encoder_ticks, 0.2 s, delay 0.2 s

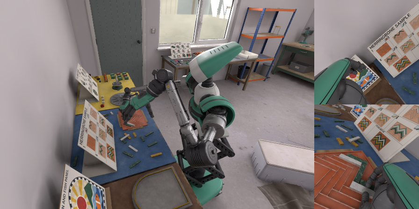R joints 71 34 -64 48 114 -73 -59, 596 -192 9, -23 22 -95, 44 89 10, 4, tips 17 33 107, 18 58 108, 7 45 62, -10 42 56, -22 41 51. L joints 93 64 -35 112 74 -115 44, 445 319 404, 0 0 -100, -98 -19 0, 96, tips 15 12 123, 21 -106 124, 4 -106 125, -13 -107 122, -28 -104 102. Torso joints 225. Base. Camera 383 881 837, -2 -84 -55, -100 1 3
2858,2440,1316,2593,3340,1222,1371,4,17,33,107,18,58,108,7,45,62,-10,42,56,-22,41,51,3108,2781,1651,3323,2891,741,2550,96,15,12,123,21,-106,124,4,-106,125,-13,-107,122,-28,-104,102,225,0,0,2048

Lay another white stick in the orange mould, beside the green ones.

2857,2443,1316,2597,3337,1226,1368,0,18,39,104,19,52,105,7,44,63,-11,42,56,-21,41,51,3109,2780,1651,3323,2890,741,2550,96,15,12,123,21,-106,124,4,-106,125,-13,-107,122,-28,-104,102,225,0,0,2048
